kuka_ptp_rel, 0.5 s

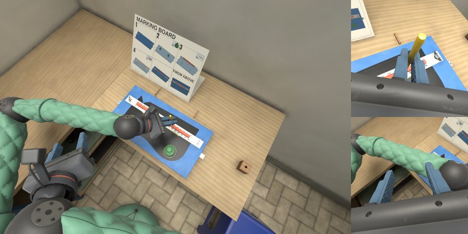R joints 97 12 -65 121 -110 69 47, 519 282 421, 32 76 -57, 92 -38 1, 55. L joints 77 60 -76 123 -133 52 48, 799 197 157, 75 -37 -56, -44 -90 0, 8. Torso joints 542. Camera 647 24 820, 24 25 -94, 67 -74 -2

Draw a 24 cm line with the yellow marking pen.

R: PTP_REL {A1 0.09, A2 -0.13, A3 -0.03, A4 -0.02, A5 -0.04, A6 0.06, A7 0.10}
L: PTP_REL {A1 2.20, A2 -13.77, A3 -1.74, A4 -7.11, A5 2.45, A6 0.32, A7 -4.14}
L: GRIP(0.2)
